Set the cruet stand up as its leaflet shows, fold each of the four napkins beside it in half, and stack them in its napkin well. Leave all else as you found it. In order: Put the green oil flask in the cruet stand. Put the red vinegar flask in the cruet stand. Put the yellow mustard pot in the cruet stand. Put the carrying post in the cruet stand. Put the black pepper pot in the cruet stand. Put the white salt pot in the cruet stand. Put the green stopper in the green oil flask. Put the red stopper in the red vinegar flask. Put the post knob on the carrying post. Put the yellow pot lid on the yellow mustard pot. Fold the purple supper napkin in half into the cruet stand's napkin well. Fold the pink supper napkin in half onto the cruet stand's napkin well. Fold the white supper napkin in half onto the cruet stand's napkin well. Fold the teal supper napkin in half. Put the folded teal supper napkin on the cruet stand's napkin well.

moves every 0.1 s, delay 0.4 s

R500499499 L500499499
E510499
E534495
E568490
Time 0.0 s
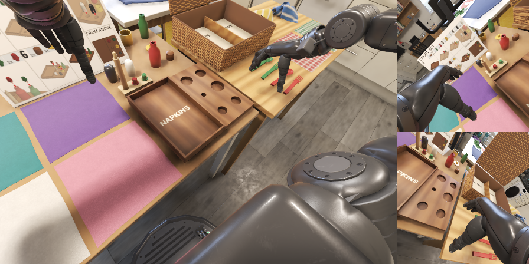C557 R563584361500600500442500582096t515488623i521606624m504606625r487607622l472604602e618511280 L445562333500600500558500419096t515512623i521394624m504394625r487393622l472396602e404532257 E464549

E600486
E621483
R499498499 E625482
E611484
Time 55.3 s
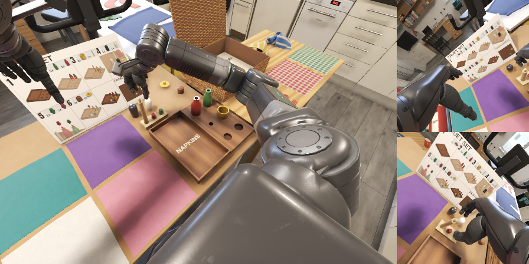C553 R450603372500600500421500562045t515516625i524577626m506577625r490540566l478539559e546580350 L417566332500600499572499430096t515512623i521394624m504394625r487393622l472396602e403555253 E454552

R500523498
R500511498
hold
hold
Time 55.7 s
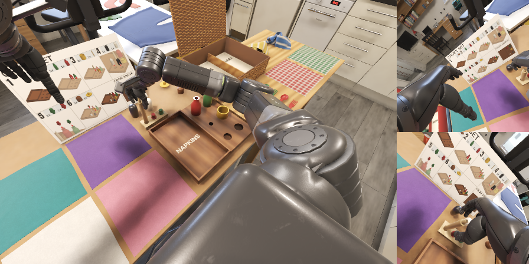C553 R448618373500600500422500562045t515516625i524577626m506577625r490540566l478539559e544585348 L417566332500600499572500430096t515512623i521394624m504394625r487393622l472396602e403555253 E454552

hold
R500499499
R501499499t500505500i500495500m500495500
R502499499t501511498i500494499m500495499r500500499l501500499
Rt500503500i500497500m500498500r500499500l501500500
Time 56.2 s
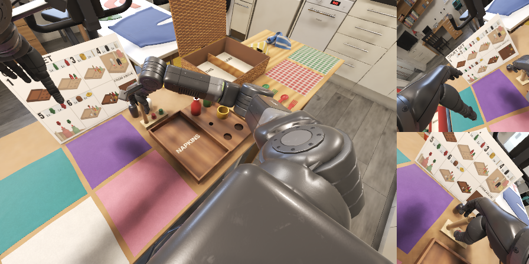C553 R448623373500600500422500562045t515516625i524577626m506577625r490540566l478539559e545588347 L417566332500600499572500430096t515512623i521394624m504394625r487393622l472396602e403555253 E454552

Rt500504500i500494500m500496500
Rr500500501
Rt500503500i500494500m500496500
Rt500504500i500494500m500495500
Rt500504500i500494500
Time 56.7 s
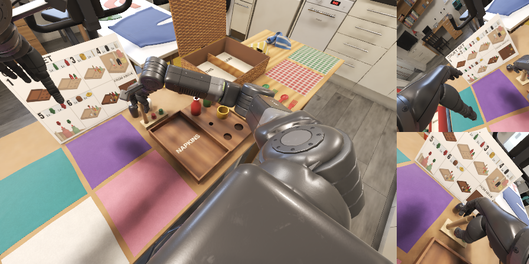C553 R449623373500600500422500562035t516523624i524572625m506574625r490540566l479539559e545588347 L417566332500600499572499430096t515512623i521394624m504394625r487393622l472396602e403555253 E454552

Rt499504500i500494500m500495500
Rt499504500i500493500m500495500
Rt500504500i500494500m500495500
Rt500504500i500493499m500495500
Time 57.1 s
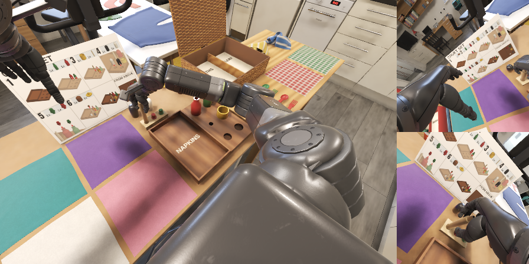C553 R449623373500600500422500562025t516526624i524565626m506568625r490540566l479539559e545588347 L417566332500600499572499430096t515512623i521394624m504394625r487393622l472396602e403555253 E454552

Rt500504500i500493499m500495500
Rt500504500i500494500m500495500
Rt501508498i499497499m500497499r500500499
Rt502521492i497492496m500492495r500500497l500500498
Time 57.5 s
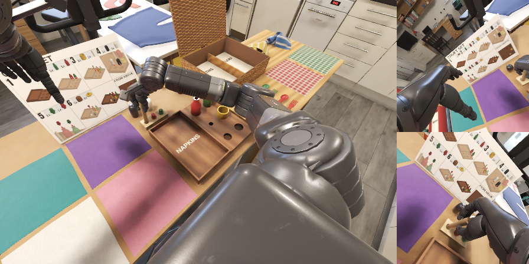C553 R449623373500600500422500562014t515531624i524557626m506562625r490540566l479539559e545588347 L417566332500600499572499430096t515512623i521394624m504394625r487393622l472396602e403555253 E454552

Rt504533485i496486492m499485492
Rt504535482i496485490m499482490r500500497l500500497
Rt504535483i496485492m499479489r500500497
Rt503531485m500477488r500500497l501500498
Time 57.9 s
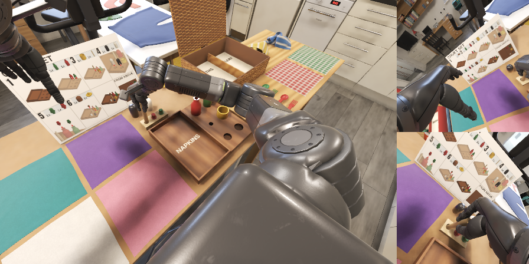C553 R449623373500600500422500562008t515532625i524552626m506560626r490540566l479539559e545588347 L417566332500600499572500430096t515512623i521394624m504394625r487393622l472396602e403555253 E454552

Rt502524490i497492497m500479491r500500497l501501498
Rt502522490i498493497m497479490r500500497l501501498
Rt503523490i499495498l500500498
Rt503524490i498494497m502479490r500501497l500500498
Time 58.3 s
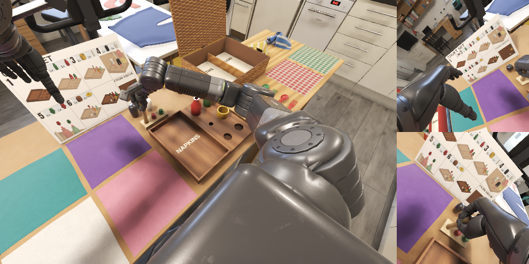C553 R449623373500600500422500562001t516538623i523546622m506563626r490540562l479539556e545588347 L417566332500600499572499430096t515512623i521394624m504394625r487393622l472396602e403555253 E454552

hold
R501498498t500516494i498496499m504484493l500501498
Rt503519493i500497499m498480491r499501498
R501499497t504524490i500498499m496479489
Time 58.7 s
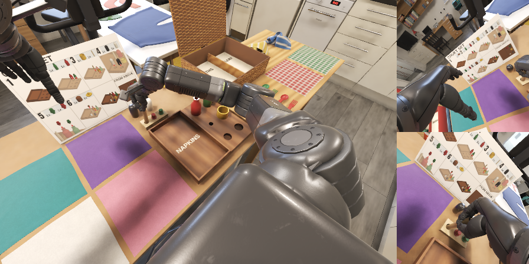C553 R449623373500600500422500562000t516538623i523544622m500560625r490540559l479540554e545588347 L417566332500600499572499430096t515512623i521394624m504394625r487393622l472396602e403555253 E454552

Rt505527488i499497498m496478489r499501499l500501499
Rt505529487i499495498m496477488r500502499
Rt506530487m493476488
R500497499
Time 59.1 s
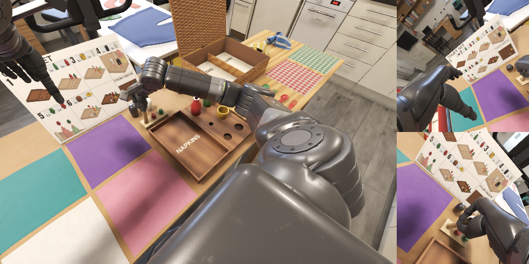C553 R449623373500600501422499562001t514536624i521542622m508562626r490541557l479541552e546588347 L417566332500600499572499430096t515512623i521394624m504394625r487393622l472396602e403555253 E454552

R500495499t507530486i497493496
R500493499t506531485e500494503
R500492499t506532485m496475487
R501492499t507533484i497492495
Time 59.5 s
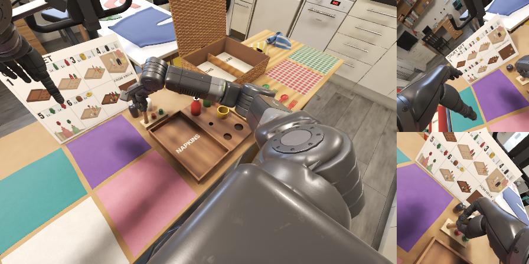C553 R449623372500600500422500562000t514536624i523542622m508562626r490543556l478542551e546588347 L417566332500600499572499430096t515512623i521394624m504394625r487393622l472396602e403555253 E454552

R501493498t508534484i497491495m496474486
R500492499t508535483
R500492499i497491495
R500492499t508536482i496490495m497473485
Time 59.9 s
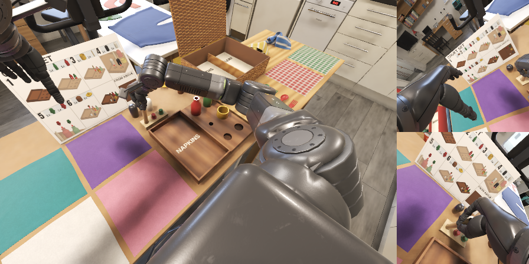C553 R449621372500600500422500562001t514536624i521542622m508561626r490543556l478542551e546586347 L417566332500600499572499430096t515512623i521394624m504394625r487393622l472396602e403555253 E454552

R500493498t508536481i496489494
R500493498t509537480m497472484
R500492499t509538480
R500492499t509539479i496489493
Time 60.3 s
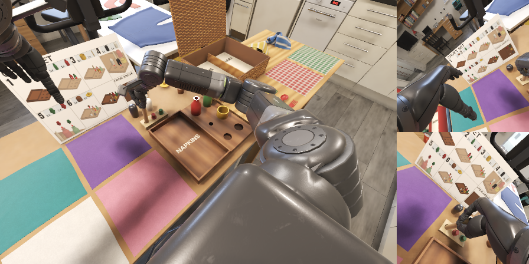C553 R449618372500600500422500562000t514537624i522542622m507561626r490543556l478542551e546585348 L417566332500600499572499430096t515512623i521394624m504394625r487393622l472396602e403555253 E454552

R500494499
hold
Ri496488493m498471483
hold
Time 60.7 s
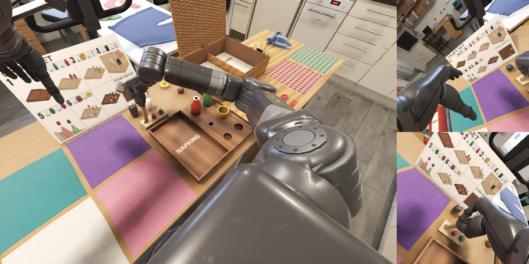C553 R449615372500600500422500562000t514537624i522542622m507561626r490543556l478542551e545584348 L417566332500600499572499430096t515512623i521394624m504394625r487393622l472396602e403555253 E454552

hold
R500494498
R501488497
R503483497
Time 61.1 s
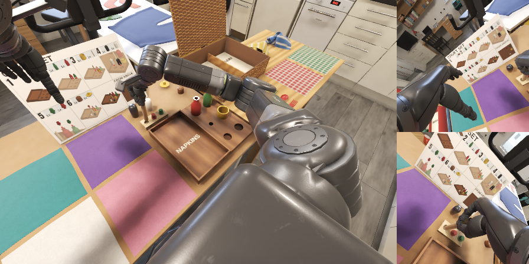C553 R449615372500600500422500562000t514537624i522542622m506561626r490543556l478542551e545584349 L417566332500600499572499430096t515512623i521394624m504394625r487393622l472396602e403555253 E454552

R507481497
R516485497500498500500
R526492497500496499500
R533498497501495499500
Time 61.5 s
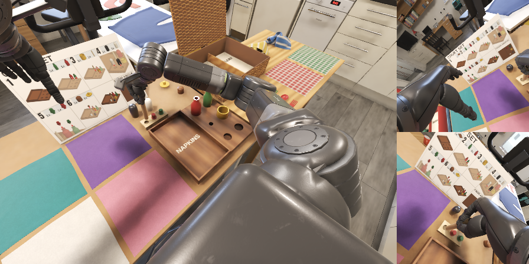C553 R450612372500600500422500562000t515537624i522542622m505561626r490543556l478542551e545583349 L417566332500600499572499430096t515512623i521394624m504394625r487393622l472396602e403555253 E454552

R535499497501495500500
R535500496501495500500
R534499497501495500500
R534500497501495499500
